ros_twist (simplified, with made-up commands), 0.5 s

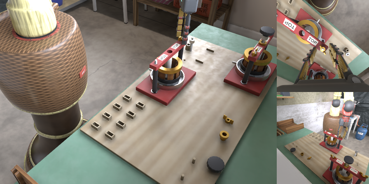R 594 173 960, -1 -1 -100, -30 95 -1, 50. Camera 663 -780 1530, -19 70 -69, 96 26 0

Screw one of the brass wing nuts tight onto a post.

twist: {linear: {x: 0.001, y: 0.000, z: 0.001}, angular: {x: 0.00, y: 0.01, z: 1.19}}
gripper: {position: 0.014}
